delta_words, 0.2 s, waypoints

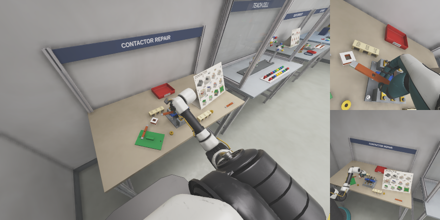R 60 555 524, -5 100 -5, -27 4 96, 10, tips 16 34 124, 24 59 126, 7 59 125, -10 43 56, -22 42 51. Base. Head -32 46. Camera 709, 0 72 69, 100 0 0

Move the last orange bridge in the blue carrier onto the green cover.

R left 15 near 10 tipnear 1 ccw 10 tipleft 1 close 10t503522492i498488496m499491496r500500500l501500500 B500501500
